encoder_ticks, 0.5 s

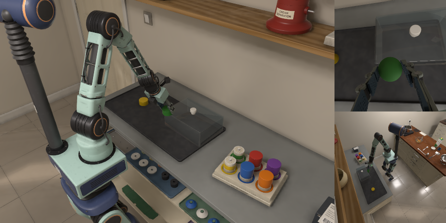R joints -18 21 -6 133 -36 -4 37, 496 105 966, 47 11 -87, 21 -98 -1, 57. Torso joints 412. Base. Camera -310 -869 1865, 52 62 -59, 75 -66 -5
1847,2284,1983,3567,1639,2003,2469,57,412,0,0,2048

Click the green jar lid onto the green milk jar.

1969,2303,1898,3551,1567,1974,2558,47,412,0,0,2048
